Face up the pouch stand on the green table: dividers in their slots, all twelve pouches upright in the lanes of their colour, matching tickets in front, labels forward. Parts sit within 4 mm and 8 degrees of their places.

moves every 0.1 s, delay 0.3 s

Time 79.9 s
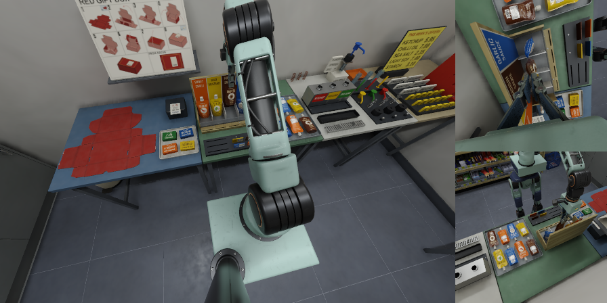C560 R507628429499600502521502402004e512537343

hold
hold
hold
hold
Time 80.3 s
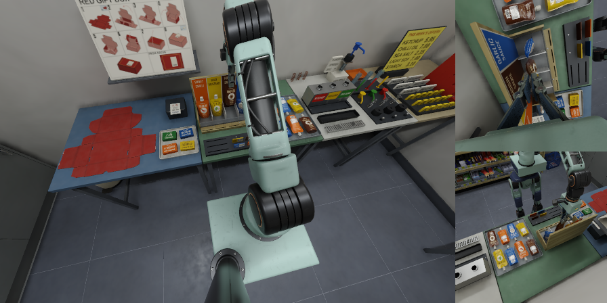C560 R507628429499600501521502402004e512537343

hold
hold
hold
hold
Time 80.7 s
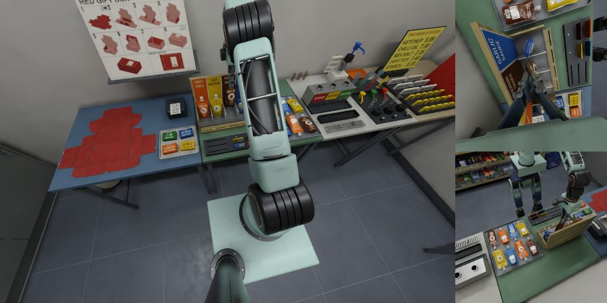C560 R507628429499600501521502402004e512537343

hold
hold
hold
hold
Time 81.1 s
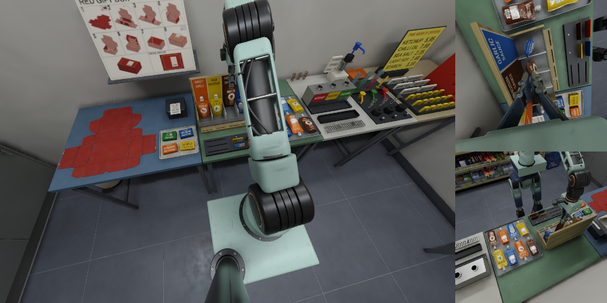C560 R507628429499600501521502402004e512537343

hold
hold
hold
hold
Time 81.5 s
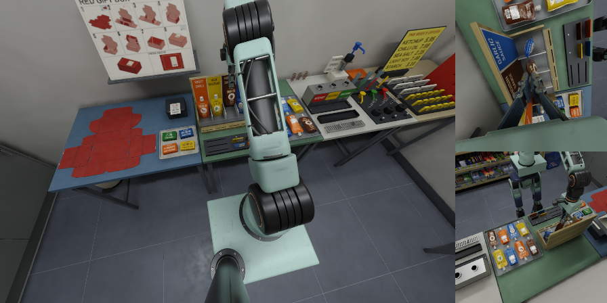C560 R507628429499600501521502402004e512537343

hold
hold
hold
hold
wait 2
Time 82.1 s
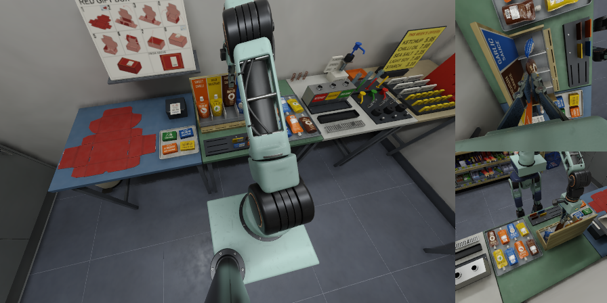C560 R507628429499600501521502402004e512537343

hold
hold
hold
hold
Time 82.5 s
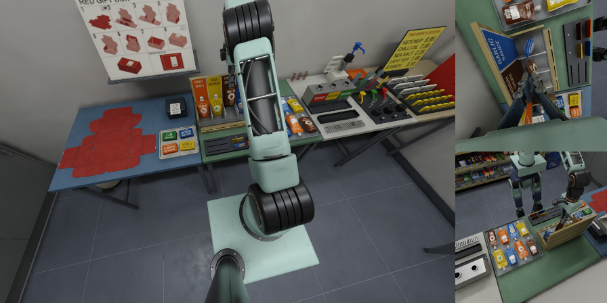C560 R507628429499600501521502402004e512537343

hold
hold
hold
hold
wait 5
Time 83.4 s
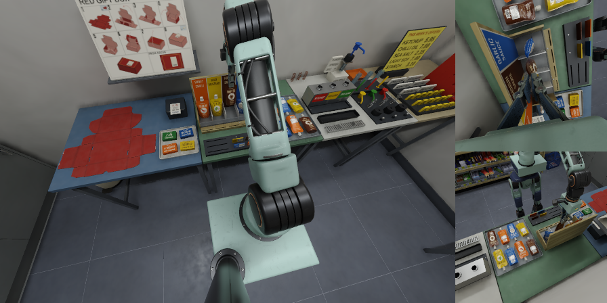C560 R507628429499600501521502402004e512537343

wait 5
R499507500
R499515500
R499526500
R499532500
R500531500
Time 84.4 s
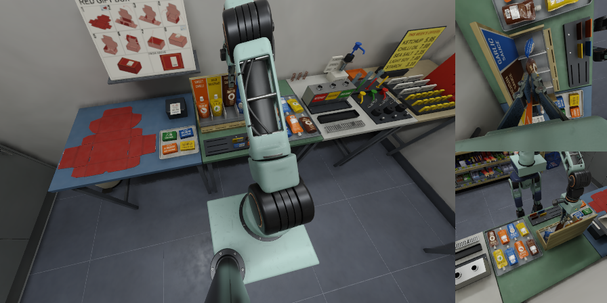C560 R507630429499600501521502402004e512538343

R501525500
R501516500
R501509500500500499525
hold
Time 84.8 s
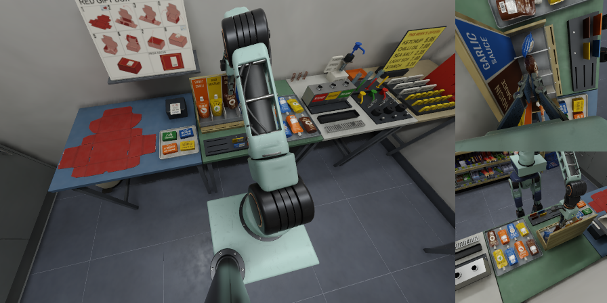C560 R506642429499600501521501402004e511542346

R501501500500500500500
hold
hold
hold
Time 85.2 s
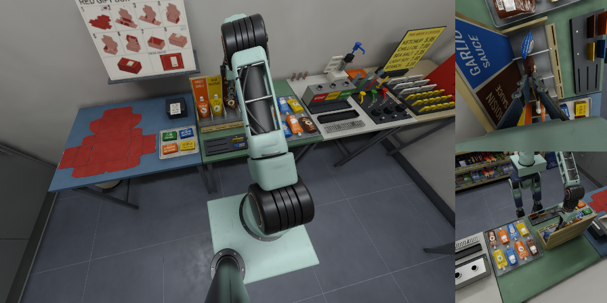C560 R506646429500600501522501402014e511544347

hold
hold
hold
hold
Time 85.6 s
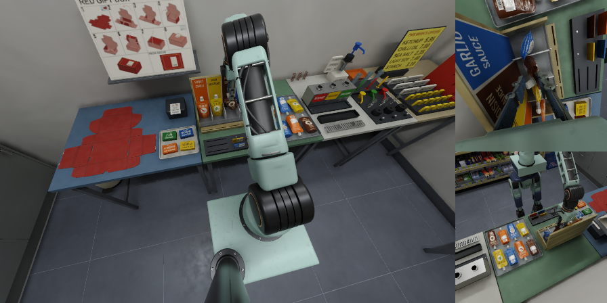C560 R507646429499600501521501402031e511544347

R500495500
R500488500500500500508
R500479501
R500473501500500500513
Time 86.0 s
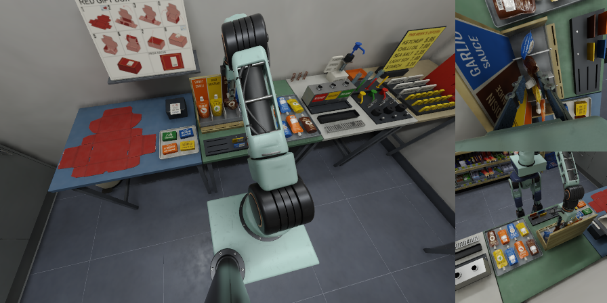C560 R507646429499600501521501402031e511544347

R500475500
R500484499
R500490500
R500496501
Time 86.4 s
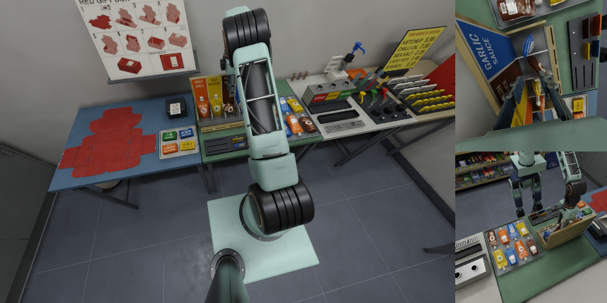C560 R506638429499600501521501402044e512540345

R500499500
R500500500
hold
hold
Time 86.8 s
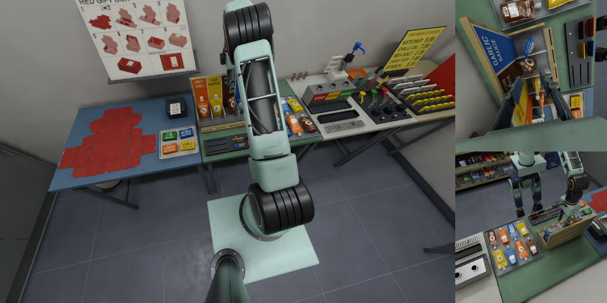C560 R507633429499600501521501402045e512539344

hold
hold
hold
hold
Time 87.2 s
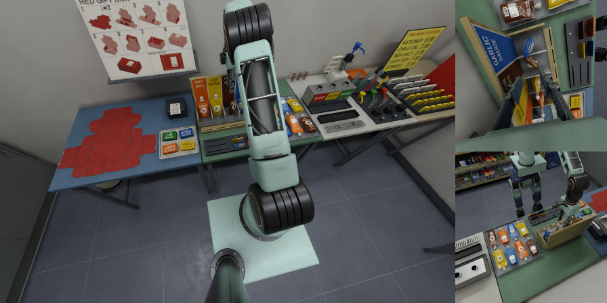C560 R507633429499600501521501402045e512539344

hold
hold
hold
hold
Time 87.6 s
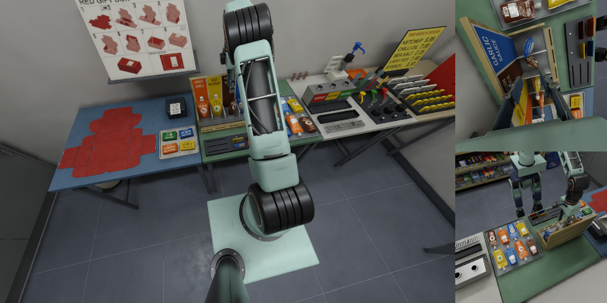C560 R507633429499600501521501402045e512539344

hold
R494503492502500500496
R486506483504500500486
R474508470506500501500e483469472
R467513462507500502488
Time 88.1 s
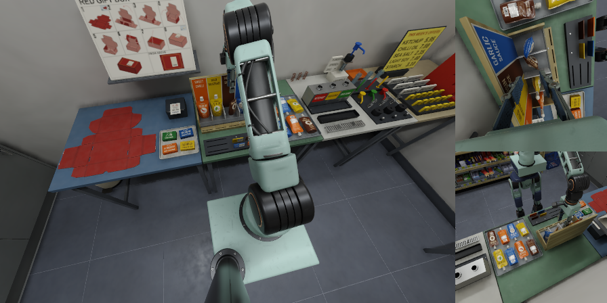C560 R506633429499600501521502402045e512539344

R461520462509500502500
R459525471509500502485
R456533482508500502500
R456539493508500501492
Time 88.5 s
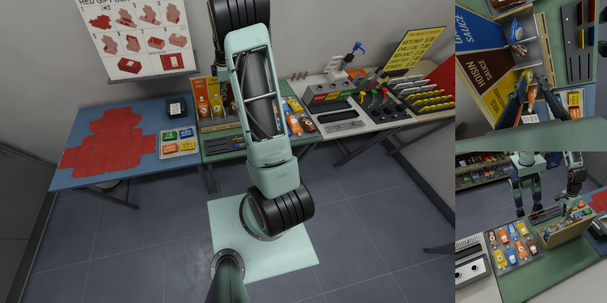C560 R494638416497599512521512403021e506527333

R462541498506500501500
R471539500505500501500
R483537501
R493534502502500501500
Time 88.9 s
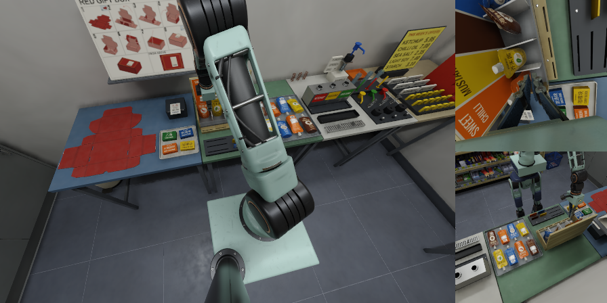C560 R476653409496597524521525405004e496526327

R499529503
R500525504
R499516503e497513507
R499509502e497507503
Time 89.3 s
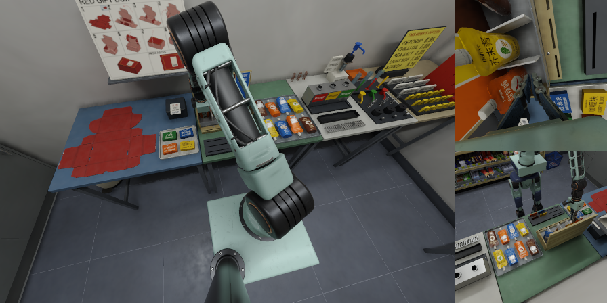C560 R469669409495596528520529406004e489535332

Re499503502
R500501501
hold
hold
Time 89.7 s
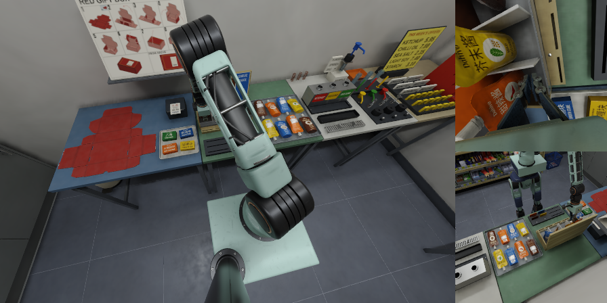C560 R469675410494596529520529407004e488541335

hold
R500500504
R499500509
R497500513
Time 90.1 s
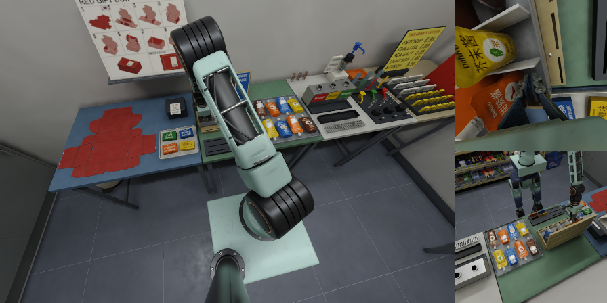C560 R469676411494596529520529407004e488541336

R497500516
R497501515
R498501512
R499500508
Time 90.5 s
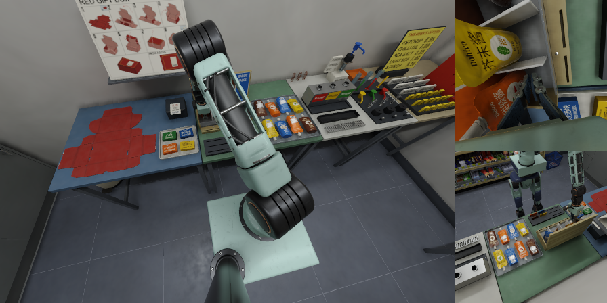C560 R468675415494596529521529407004e488543337

R499501505
hold
hold
R500500500
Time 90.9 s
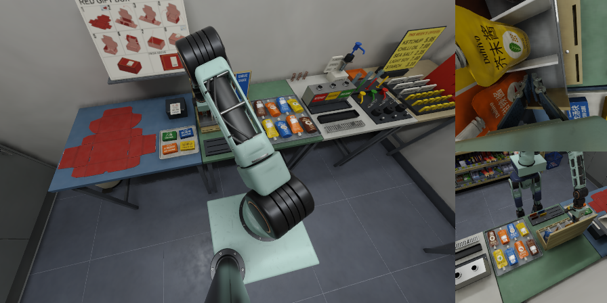C560 R467676419494596528521529407004e488547339

hold
hold
R500498498
R501495494
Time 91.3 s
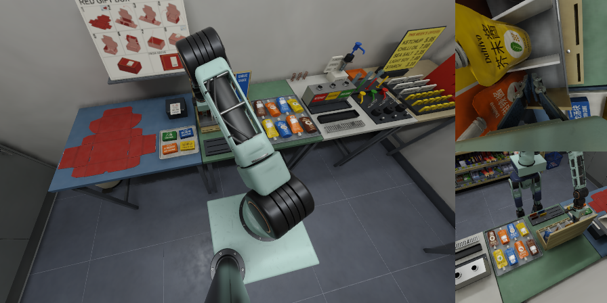C560 R467676420494596529520529407004e488547339

R502487488
R504477483
R506468482
R510466483e506470480
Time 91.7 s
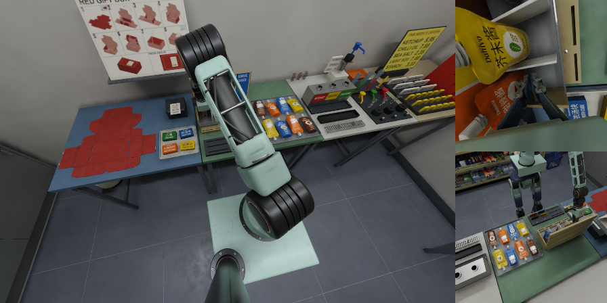C560 R468674418494596529520529407004e488546338

R520475490e512476487
R531487498e520485499
R538498505e524493507
R539504507499500500500e524499511
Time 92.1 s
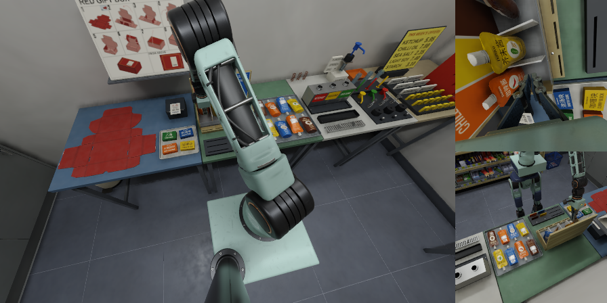C560 R471660411494595529521530407004e491533331

R526514506
R515525505
R505532504
R501531504
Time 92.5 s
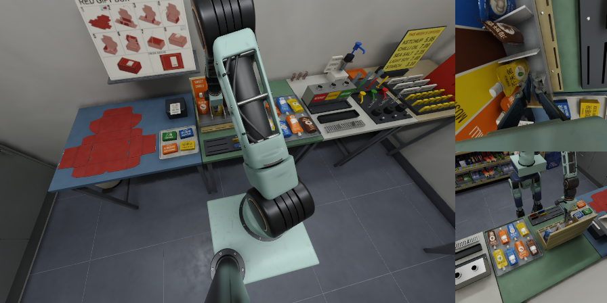C560 R487660412494596529520529407004e500529332

R499523504
R499512503
R500505502
R500502501
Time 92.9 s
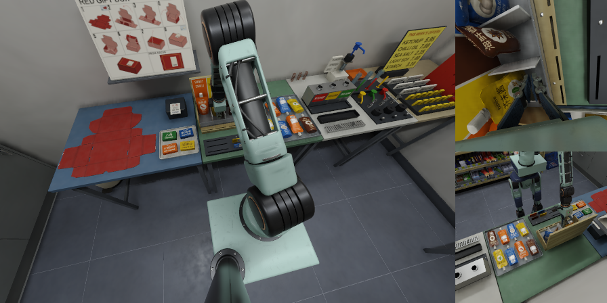C560 R489673414494596528521528406004e502536339

R500501500
hold
hold
R499500505
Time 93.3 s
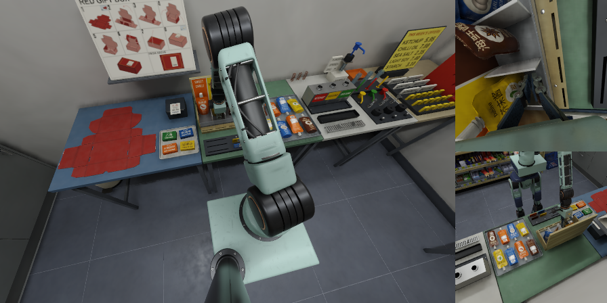C560 R489675415494596528521529406004e502539341

R498500509
R497500513
R496500515
R497501514
R497500511
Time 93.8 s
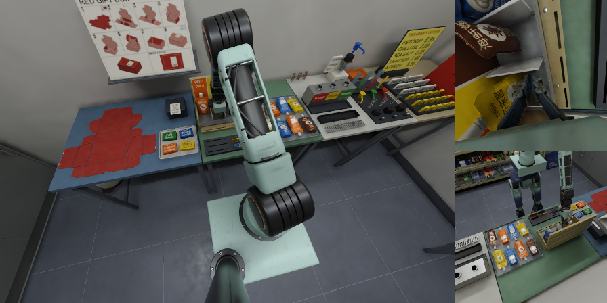C560 R488675417494596528521529406004e502540342

R498500509
R499501505
R500500502
hold
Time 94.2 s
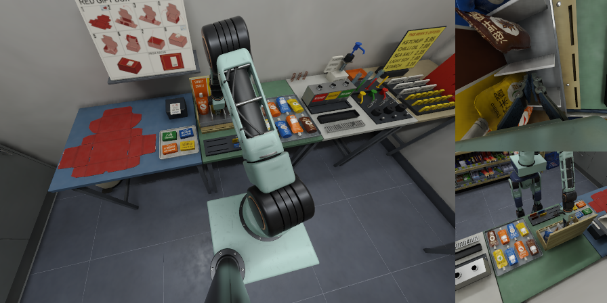C560 R487675423494596528521529406004e501544344

hold
hold
hold
hold
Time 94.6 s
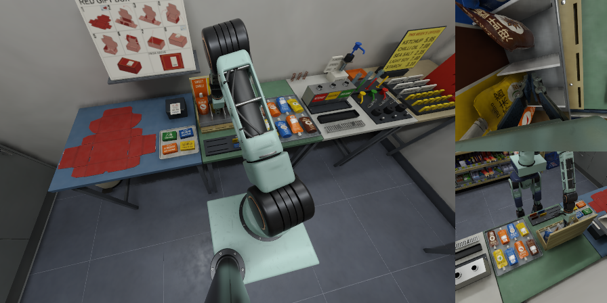C560 R487676424494596528521529406004e501545344

R500498497
R501494493
R503485488
R504476483
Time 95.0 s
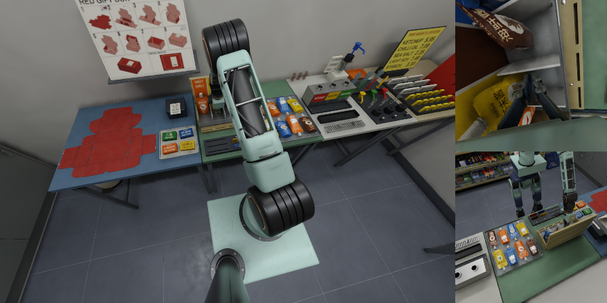C560 R487676424494596528521529406004e501545344

R506469480500501500500
R511469478499505501512
R523478473498514504500
R536487467497524507527
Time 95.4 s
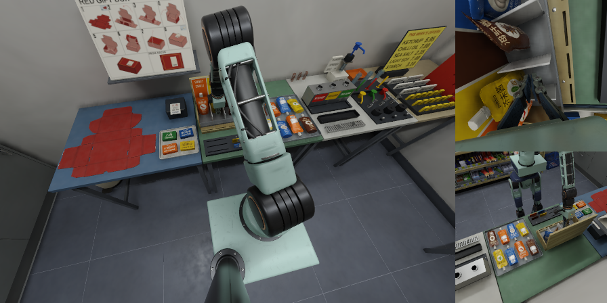C560 R488669419494596529520529407004e502537340

R545496463496532508500e517478484
R550500461496536509522e520481487
R551502461496536510500e527483489
R553502460496537510523e532485490
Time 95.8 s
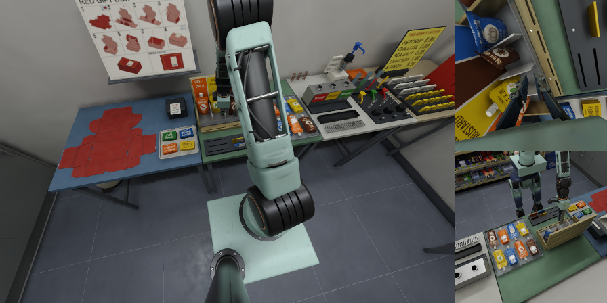C560 R498659407494596528499528404024e508524331

R553502460496538510500
R552502460496537510522
R551502461496536509500
R550502462496535509514
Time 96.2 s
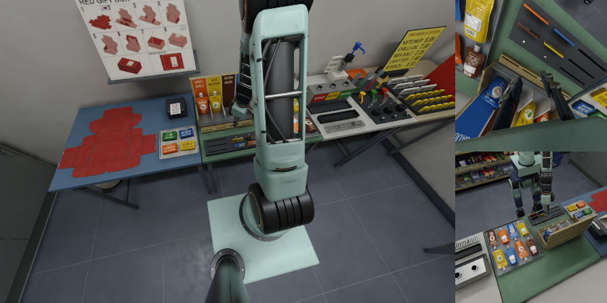C560 R520659389495596526444519419052e520516325

R538502470497527507500
R526502481498517505500
R512501492499508502500
hold
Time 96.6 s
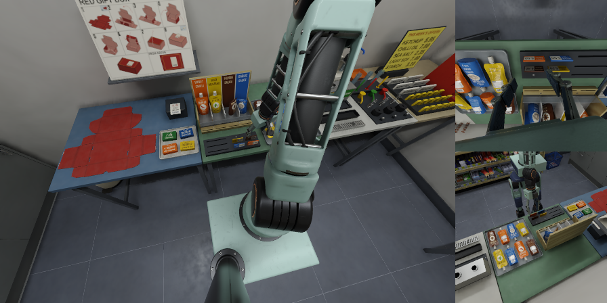C560 R542660372495597524408505461079e538512319

hold
R500500500
hold
hold
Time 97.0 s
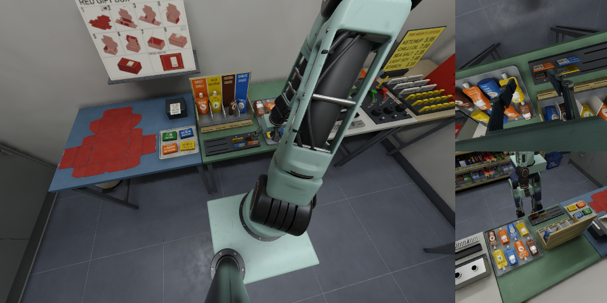C560 R549660366495597523403500477080e544511317

B500499500
B501496500
B502491500
B503486500
B504482500
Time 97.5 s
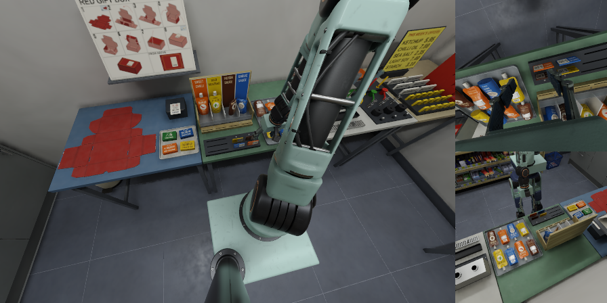C560 R549660366495597523403500477080e544511317

B505479500
B506475500
B507472500
B507468500
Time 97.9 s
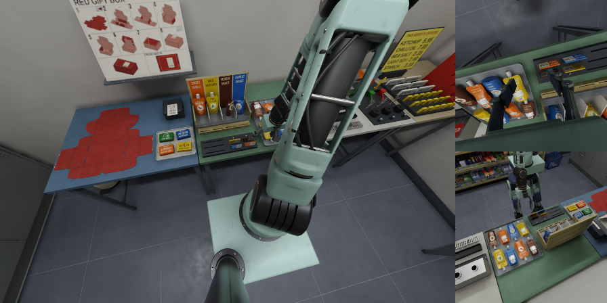C560 R549660366495597523403501477080e544511317

B507466500
B508465500
B509464500
B508464500
